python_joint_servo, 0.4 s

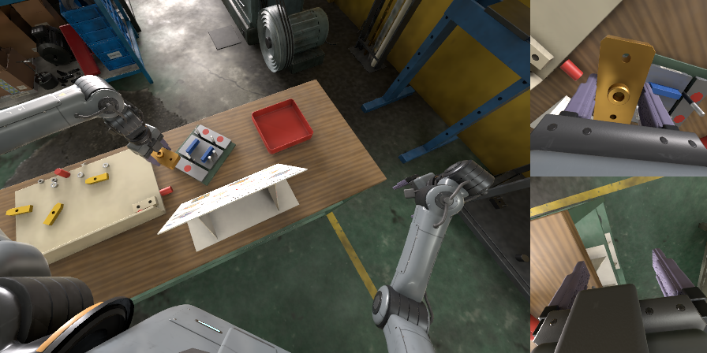R joints 25 12 -1 87 28 -115 17, 541 -361 125, 0 0 -100, -74 -67 0, 94. L joints 85 80 -103 101 -72 -4 17, 387 498 121, 0 0 -100, 100 -5 0, 58. Torso joints 569. Base. Camera 212 20 776, 34 13 -93, 37 -93 0
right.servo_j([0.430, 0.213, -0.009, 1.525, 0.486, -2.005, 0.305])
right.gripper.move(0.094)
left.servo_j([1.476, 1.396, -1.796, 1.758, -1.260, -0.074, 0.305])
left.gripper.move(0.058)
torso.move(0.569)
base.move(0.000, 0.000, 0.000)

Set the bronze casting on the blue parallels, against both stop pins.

right.servo_j([0.432, 0.212, -0.010, 1.525, 0.486, -2.006, 0.306])
left.servo_j([1.503, 1.130, -1.778, 1.594, -1.302, -0.038, 0.342])
left.gripper.move(0.048)
